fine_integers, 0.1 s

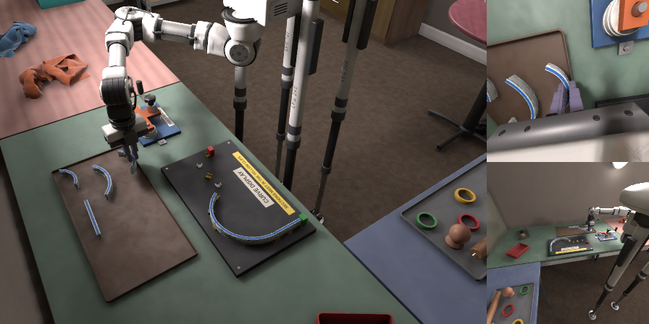R 693 43 39, 0 0 -100, -100 6 0, 8. Base. Camera 971 872 809, -47 -55 -70, -77 64 1
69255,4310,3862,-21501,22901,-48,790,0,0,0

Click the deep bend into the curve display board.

69155,4469,6208,-23341,21014,-45,0,-4,25,3
